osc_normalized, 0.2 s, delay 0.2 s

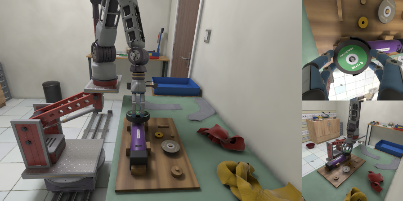R 489 -414 108, 1 -26 -97, -2 -97 26, 86, tips 19 -52 147, 18 50 147, -18 50 147, -18 -51 146. Camera 464 -1089 469, 11 91 -41, 99 -9 6

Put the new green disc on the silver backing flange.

[0.000, 0.000, 0.000, 0.000, 0.000, 0.000, -0.42, 0.000, -0.007, -0.001, 0.000, 0.007, -0.001, 0.000, 0.007, 0.000, 0.000, 0.000, 0.000]
